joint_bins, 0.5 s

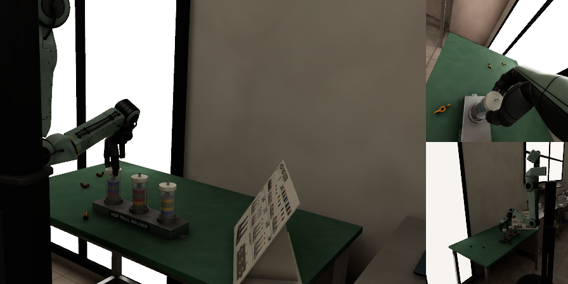R joints 26 -11 123 33 -93 -58, 422 -31 171, 1 0 -100, 76 65 1, 50, tips 20 19 149, 31 88 150, 8 89 150, -13 52 67. Torso joints 821. Base. Camera -1016 -814 660, 94 27 -23, 29 -96 5

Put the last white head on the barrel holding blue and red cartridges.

124 130 142 125 120 146 127 128 117 129 128 134 128 128 135 129 128 128 128 128 128 128 128
